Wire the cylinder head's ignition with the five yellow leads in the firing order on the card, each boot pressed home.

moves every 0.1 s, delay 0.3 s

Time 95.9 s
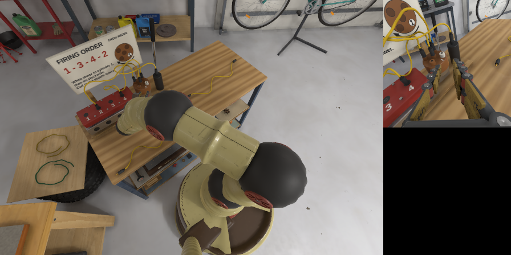C562 R433689392506548587596521481026e490577297

R480513440480509509500
R481516441479510509500
R482517441478510508500
R481517441477510508500
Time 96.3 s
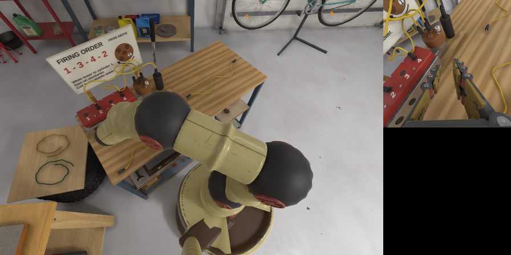C562 R426692370508567574590527465026e487569290

R481517441476511508500
R481517441475511508500
R480516441475511508500
R481515443476511507500
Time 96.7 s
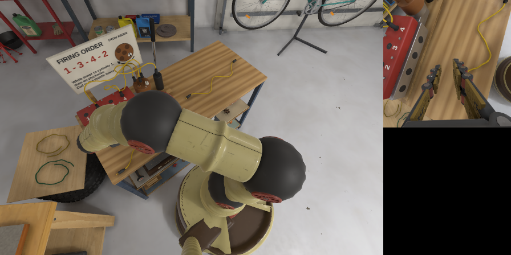C562 R417701342508589545578522442026e483566288

R483514447478510506500
R486511458482508505500
R491507471487506504500
R495502484492504503500
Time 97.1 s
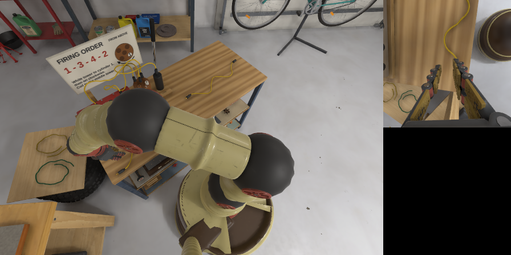C562 R409708317503599513566508425026e478565288

Re482491506
R500498499498500501500
hold
hold
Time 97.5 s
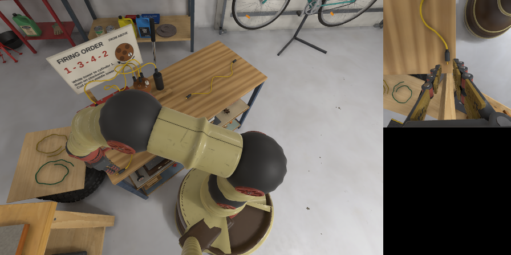C562 R406710309500600501561501421026e476565289

R504506501
R506514503
R508526506499500501500
R508533508499500502500
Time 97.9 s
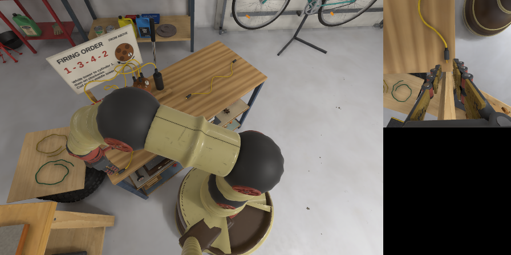C562 R406711310500600500561500421026e476566290

R509534507499500502500
R506529504
R503522501
R503516500
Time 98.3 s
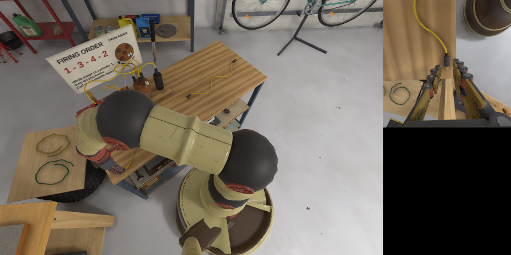C562 R409725312499600499561500421026e471573293

R501510500
R502506500
R501502500
hold
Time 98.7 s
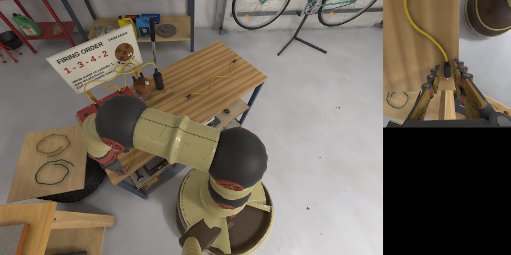C562 R410733313498600499561500421026e468578295

hold
R501498500500500500474
hold
hold
hold
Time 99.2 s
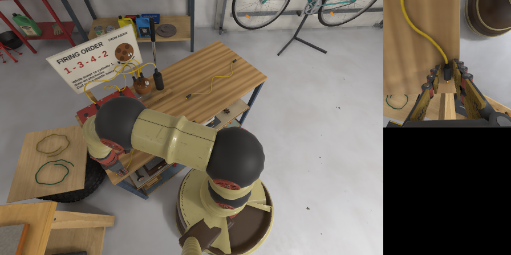C562 R410734313498600499561500421026e467578295

hold
hold
hold
hold
Re489494504
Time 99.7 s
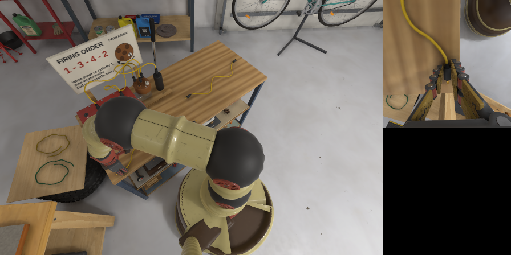C562 R410734313498600499561500421016e468578295

R502494499
R502490499
R501486500
R502484500
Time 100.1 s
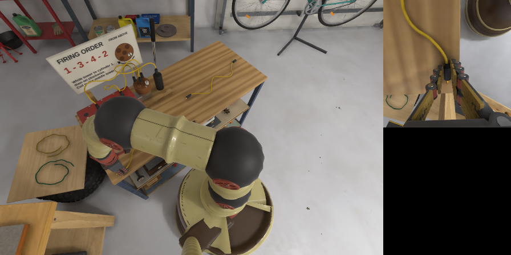C562 R409734313498600499561500421015e467577295

R501485500
R501488500
hold
R501496500
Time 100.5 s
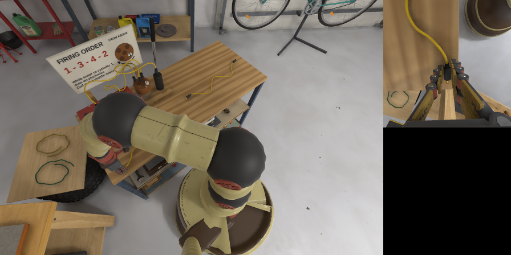C562 R410728313498600499561500421015e469573294

hold
hold
hold
R500493505500499501500
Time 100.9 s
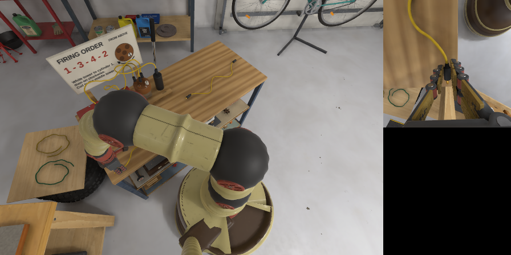C562 R410727313498600499561500421015e470572294

R499487511502497500500
R498480518507492497500
R498476523513486495500
R497474527517482493500
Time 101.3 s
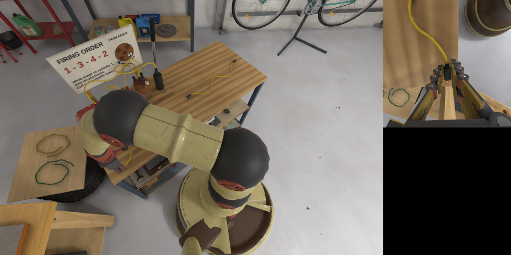C562 R409724315498600499563501422015e471571295

R496474529520481492500
R495475531521482491500e493500490
R495476531522483492500e492503491
R495478532523484492500
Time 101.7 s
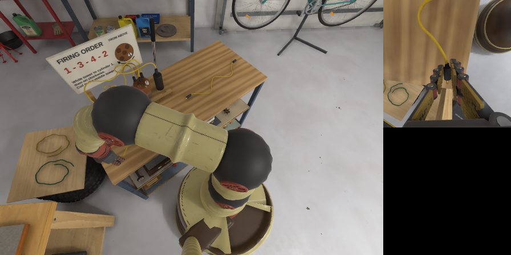C562 R408715325504598518578508438015e471568291

R496480532524485492500
R495480533524485493500
R495481534524485493500
R495482535524485493500
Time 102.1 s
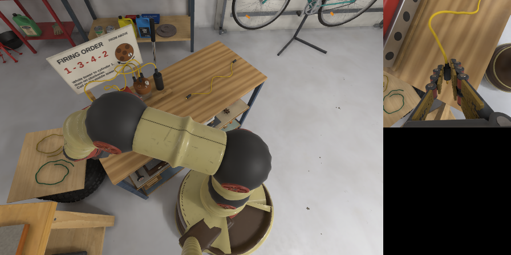C562 R405707339507587548592513463015e470569288

R494483536524485493500
R493484537525485494500
R493485539525484496500
R492486541524483497500
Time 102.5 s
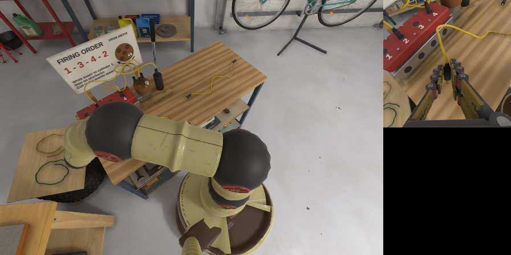C562 R403699354502566575599510488015e468575287

R491487543523483498500
R489489545523482500500
R486492546522480502500
R484496545519480505500
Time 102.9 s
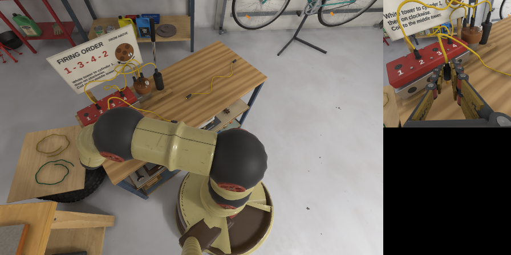C562 R398693374484533593599502517015e467584292

R484499542516481506500
R486503535511485505500
R488505528506491503500
R491504518503496502500
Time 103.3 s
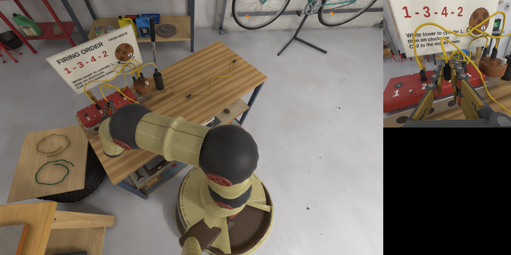C562 R392691391461509592592499540015e468597305

R495502510
R499501504
hold
hold
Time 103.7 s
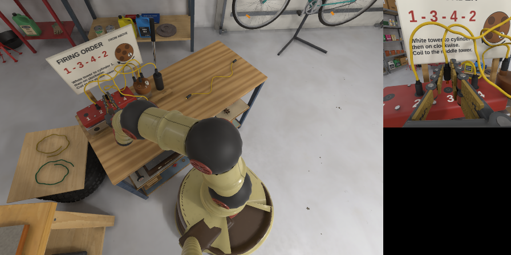C562 R386694401450499587587499550015e467605312

hold
R501502501
R501505502
R502509502
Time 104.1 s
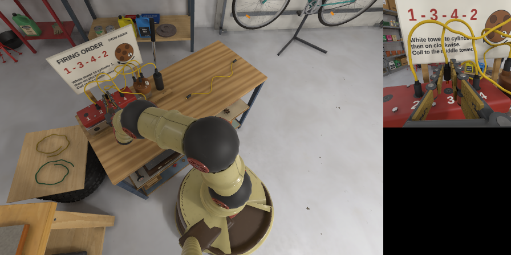C562 R386694402450499587587499550015e467605313

R502509501
R502508500
R501506500
R501506500
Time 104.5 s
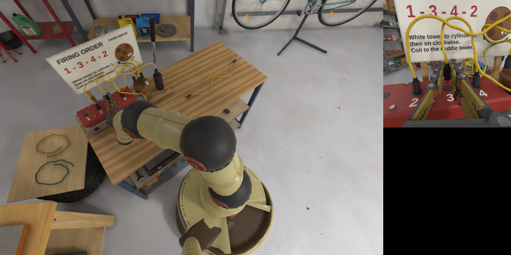C562 R386697403450499587587499550015e466608314

R502505500
hold
hold
R502500499
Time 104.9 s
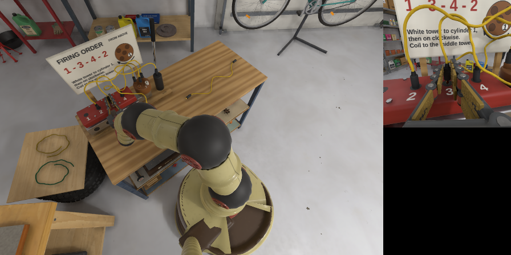C562 R386701403450499587587499550015e465611314

hold
R502501499
R502504499
R502507499
R502511499
R502512499
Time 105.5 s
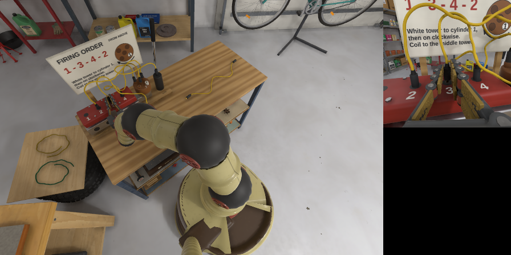C562 R386701403450499587587499550015e465612315

R503515498
R503516497
R504514496e500507498
R505512495e501503497
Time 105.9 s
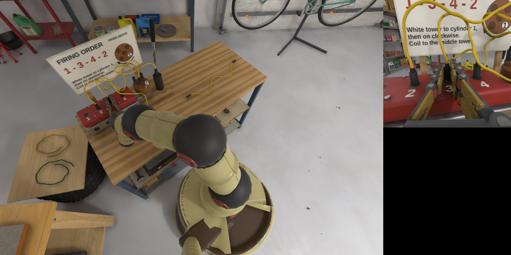C562 R385703404451497587587499549015e463615316

R505507496e503499498
R504502497
R504499497
R503497498
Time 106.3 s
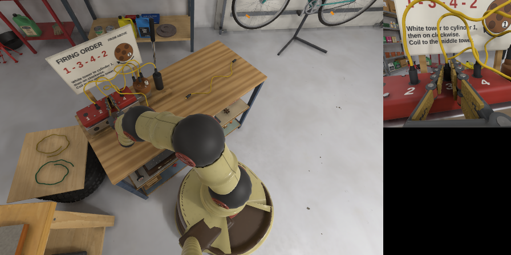C562 R385703404451496587587499549015e463615315

R503496498
hold
hold
R503496497500500500511
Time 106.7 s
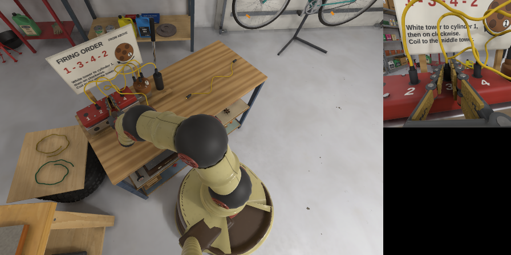C562 R386703403450499587587499550015e465613314

hold
hold
hold
hold
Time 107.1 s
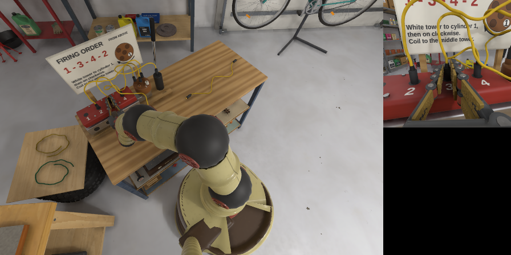C562 R386703403450499587587499550015e466613314

hold
hold
hold
R503497498
hold
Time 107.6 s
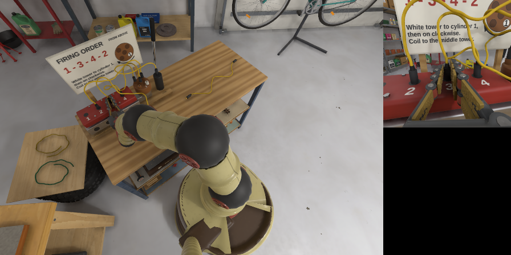C562 R386703403450499587587499550015e466613314

hold
hold
R504497497
R508495490
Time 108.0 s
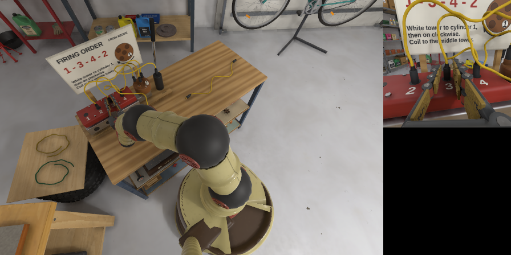C562 R386703403450499587587498550026e465613314

R514493484497502503500
R519492483491506507500
R521490487487511512500
R521490491486514517500
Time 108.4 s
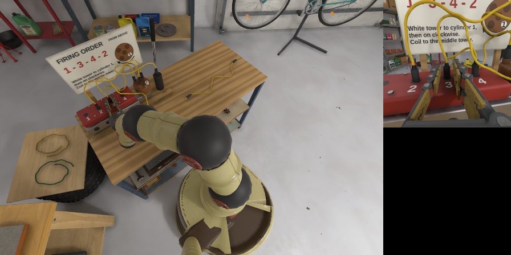C562 R390702398452501588588503548026e467610312

R521491494486516519500
R521491497486516520500
R521490499487517520500
R521491500488517521500
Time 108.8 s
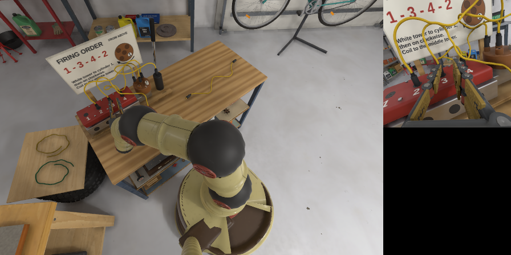C562 R399698395469510595591533526026e468602306

R520490501490517521500
R519490502490518521500
R519491502490518522500
R518491502491518522500
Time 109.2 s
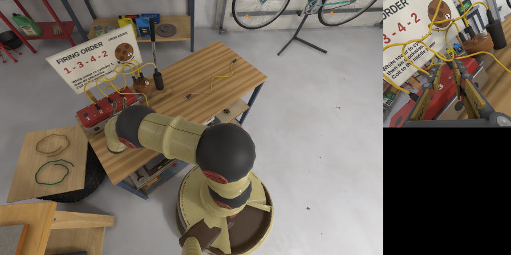C562 R406695395485518597581558501026e469596302

R519491503492518521500
R518491503493518521500
R518492503493518521500
R517493502493518521500
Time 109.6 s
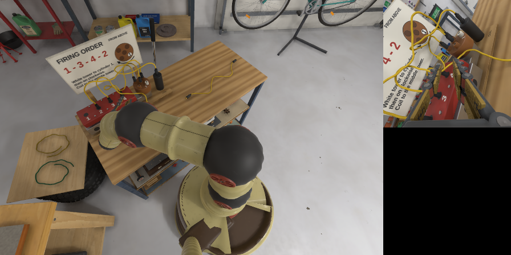C562 R414692395503529596556579474026e471590301

R517494502494519521500
R518495502494519521500
R518496502494519521500
R518496502494519520500
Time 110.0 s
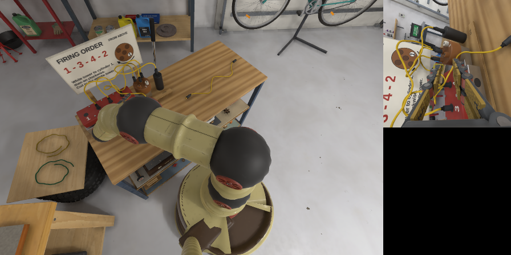C562 R420690396517541590520588456026e474586302

R517496502495520520500
R517497502495520519500
R517498502495520519500
R518499502495521519500
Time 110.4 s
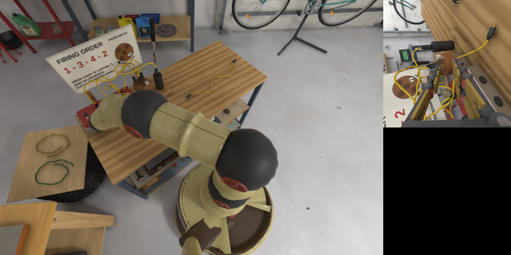C562 R428689397527555579479584450026e478582303

R517499502496521519500
R517499502496521518500
R517501501496522517500
R516501501496522517500
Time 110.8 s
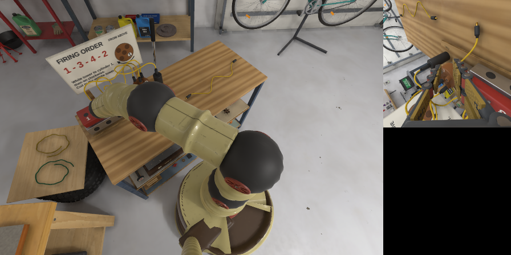C562 R434689398532568566442569457026e482578305

R516502502496522517500
R516502502496522517500
R516503501496523516500
R516502501496523516500
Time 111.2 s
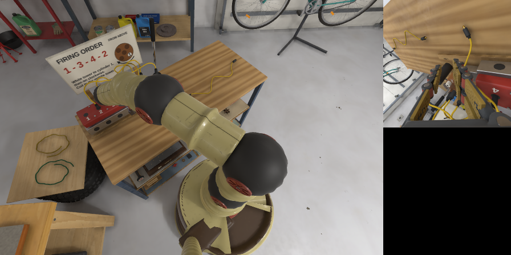C562 R441691399532579552415549478026e486576308

R516503502496524515500
R516503502496524515500
R515504502496524514500
R515503501496524514500
